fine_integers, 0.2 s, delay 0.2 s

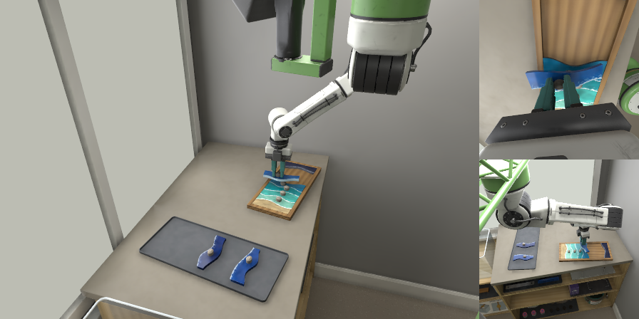R 702 -248 69, 1 0 -100, -94 -34 -1, 21. Base. Camera 145 760 802, 51 -70 -50, -82 -57 -4
70190,-24778,6939,-25700,17953,-89,2055,0,0,0

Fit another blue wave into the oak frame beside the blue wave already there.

68555,-29438,5984,-23527,20223,-522,1155,-5,-1,-1
